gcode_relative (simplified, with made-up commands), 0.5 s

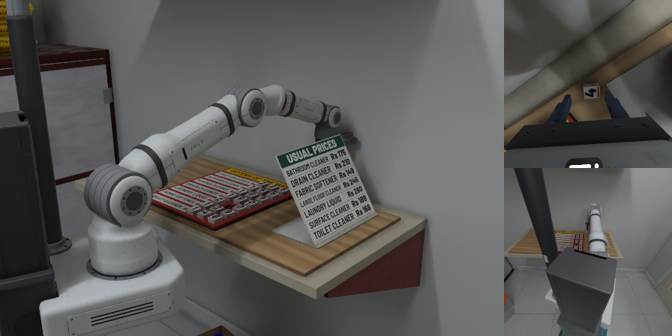R 758 251 916, 0 0 -100, -15 -99 0, 63. Base. Camera -151 -1084 1501, 42 85 -31, 90 -44 -1

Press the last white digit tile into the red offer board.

G91 G1 X0.5 Y0.0 Z-14.9
